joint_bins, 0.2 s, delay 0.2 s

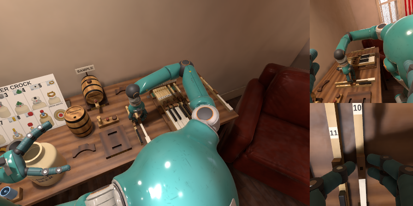R joints 107 59 -76 119 -89 88 9, 424 -120 41, -2 -6 -100, -27 -96 6, 17, tips 0 -18 146, 12 16 147, -12 17 146. L joints 53 53 52 118 -33 96 -119, 279 273 393, -8 -99 -7, -93 10 -35, 126, tips 0 75 145, 12 -74 147, -12 -74 147. Torso joints 386. Base. Camera -116 203 893, 51 -42 -75, -64 -77 0

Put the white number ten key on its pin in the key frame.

128 128 128 128 128 128 128 14 128 128 127 128 128 128 128 126 128 128 128 128 128 128 128 128 255 128 128 128 128 128 128 128 128 128 128 128 128 128
